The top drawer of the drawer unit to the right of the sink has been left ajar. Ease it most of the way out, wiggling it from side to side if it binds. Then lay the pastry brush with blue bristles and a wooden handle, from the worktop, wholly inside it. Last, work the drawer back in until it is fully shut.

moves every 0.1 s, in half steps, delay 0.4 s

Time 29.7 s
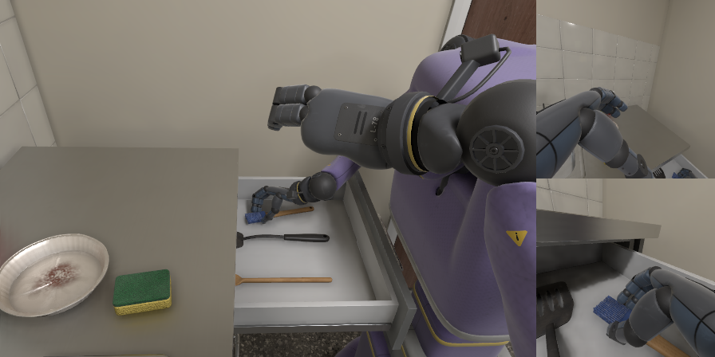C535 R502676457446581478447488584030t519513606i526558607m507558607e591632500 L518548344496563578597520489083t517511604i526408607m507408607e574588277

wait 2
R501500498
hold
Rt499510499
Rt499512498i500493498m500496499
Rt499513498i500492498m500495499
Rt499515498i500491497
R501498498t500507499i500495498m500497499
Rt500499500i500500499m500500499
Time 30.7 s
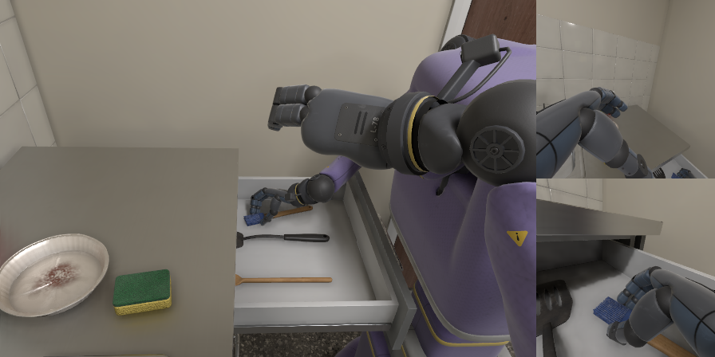C535 R501678457446581478447488584030t518513606i526558607m507558607e591632499 L518548344496563578597520489083t517511604i526408607m507408607e574588277

R501496498t500497500i500502500m500502500
Rt500496500i500504500m500504500
R502494501t499491499i500513500m500514500
Rt499491500i500513500m500515500
R505482504499498502500t499497500m500510500
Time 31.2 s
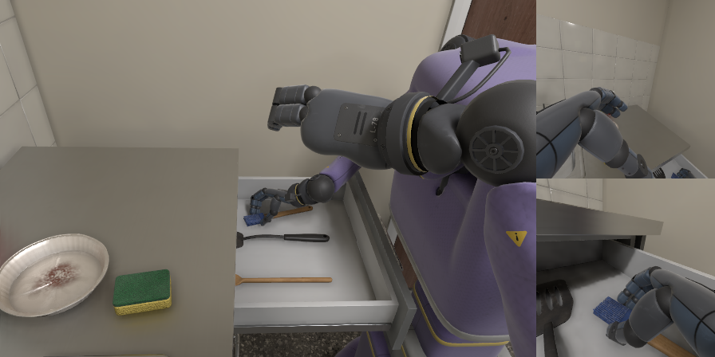C535 R501678457446582478447488584032t519512606i526559606m507559606e591632499 L518548344496563578597520489083t517511604i526408607m507408607e574588277

R514462505499496504500t499502500m500504500e503486525
R530444513500494510500i500501500
R550432521499490517500
R569432526499486524500
R579436526499484530500e562458571
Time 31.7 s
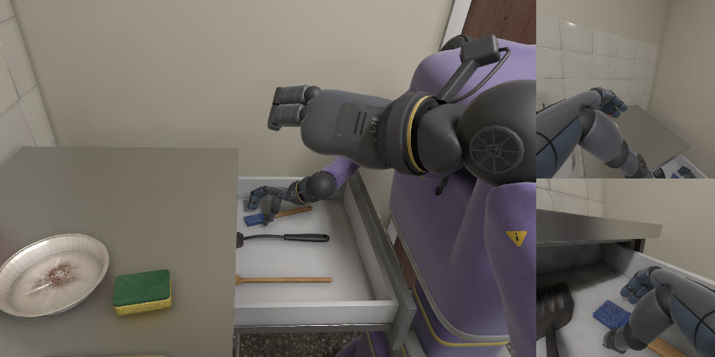C535 R502675457446581477446488583054t518504606i526573607m507573607e591632500 L518548344496563578597520489083t517511604i526408607m507408607e574588277

R586442526503486532500e560450567
R590448524505486532500
R592452521505486532500
R595456518507486531500
R597460515509488530500
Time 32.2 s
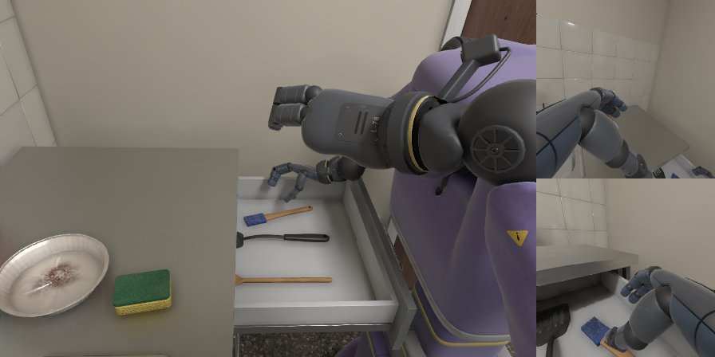C535 R518657463433568470441476577052t517506605i526574607m507574607e603623516 L518548344496563578597520489083t517511604i526408607m507408607e575588277

R599464513514490531500e535456527
R601470513516492528500e528462519
R604476510518494526500e527472514
R605488508521494522500
R605500506525494517500
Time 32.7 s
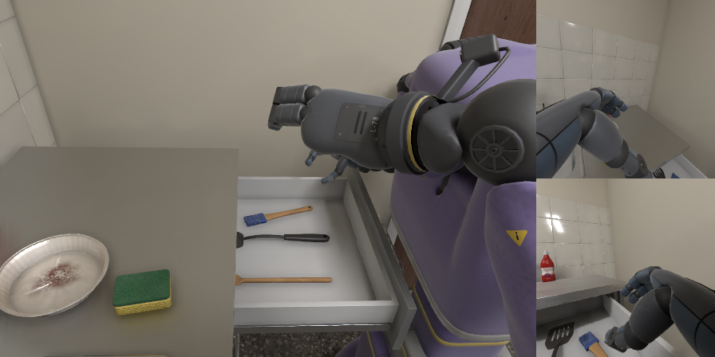C535 R543645468420549465442453566052t517506605i526574607m507574607e618609530 L518548344496563578597520489083t517511604i526408607m507408607e575588277

R600516505528494509500
R592536503528494499500
R577558502529494489500
R557576499526492480500
R532582495520492475500
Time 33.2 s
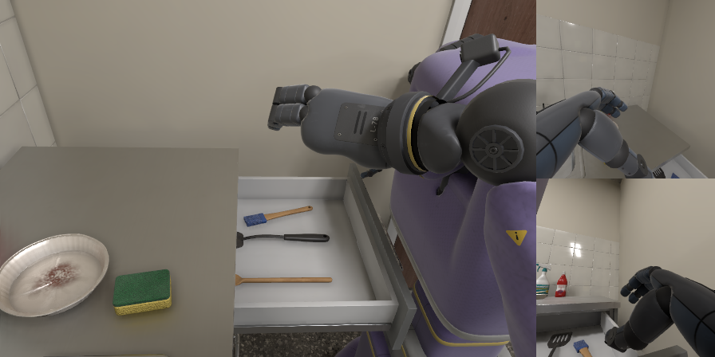C535 R571641470414540469449430551052t517506605i526574607m507574607e626601533 L518548344496563578597520489083t517511604i526408607m507408607e574588277

R511580489514492475500
R495566481509494482500
R485546473504496488500
R486524476502498494500
R494508488
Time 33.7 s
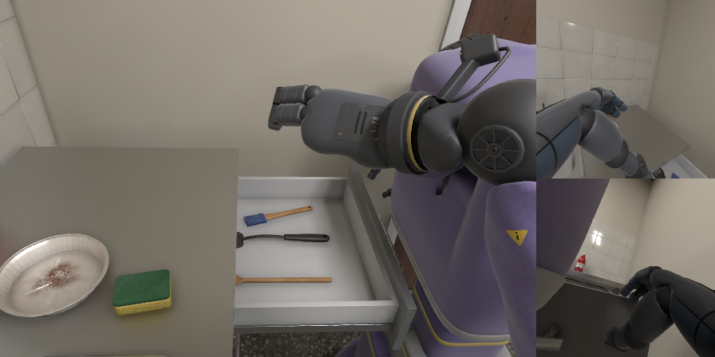C535 R587661470423559474436429530052t517506605i526574607m507574607e633603531 L518548344496563578597520489083t517511604i526408607m507408607e574588277

hold
hold
hold
hold
R480498500501502498500
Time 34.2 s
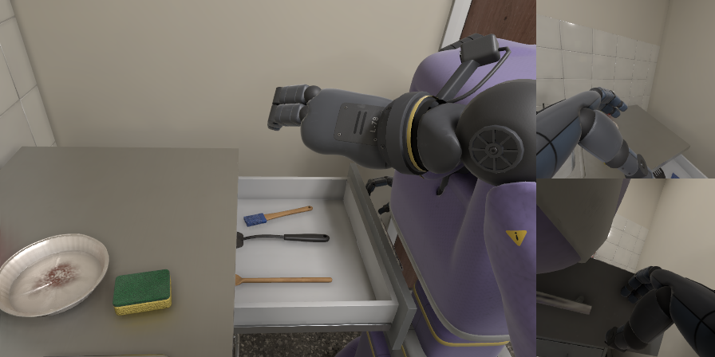C535 R584670465429565474430434526052t517506605i526574607m507574607e633610527 L518548344496563578597520489083t517511604i526408607m507408607e574588277

R456498498503502500500
R431498497504504501500
R412498495504504501500
R405500495507504501500i500504500
R405500495507504501500
R408498494506504499500i500504500e463522489
R408498494506504499500i500504501
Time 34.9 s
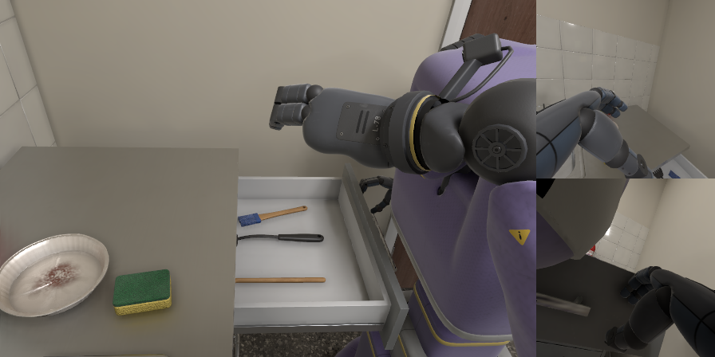C535 R576670465428566477430433526049t517506605i526571606m507571606e631611527 L518548344495563578597520489083t517511604i526408607m507408607e574588277

R408498494506504499500i500505501
R407498496507504501500
R407498496507504501500
R407496496506506499500
R407496496506506499500i500505501e451526475
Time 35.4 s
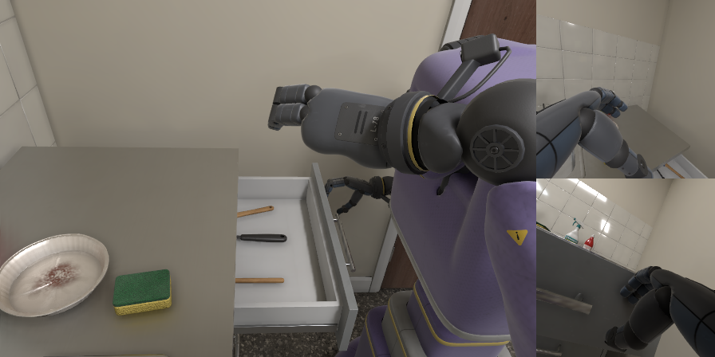C535 R551670464427567483431432525050t517506605i526572606m507572606e623617524 L518548344496563578597520489083t517511604i526408607m507408607e574588277

R407498496506504499500e448522472
R407498496506504499500e449522468
R408498494506504499500e449520465
R408498494506504499500i500505500e444518464
R410498496506504499500
